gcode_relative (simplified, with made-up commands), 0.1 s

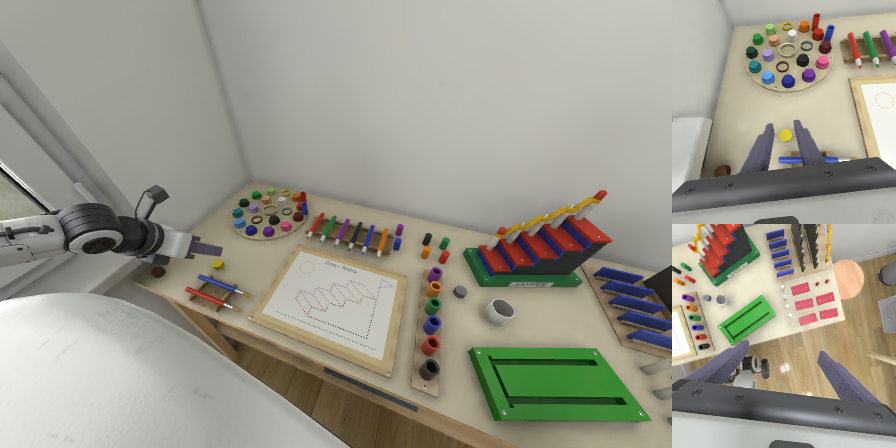R 329 -419 1107, 17 -4 -98, -26 -97 0, 128. L 319 512 826, 54 14 -83, 26 -97 0, 37. Base. Head 29 43. Camera 143 40 1275, 64 35 -68, 48 -88 0

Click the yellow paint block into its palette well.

T2 G91 G1 X-0.1 Y-0.1 Z-8.9
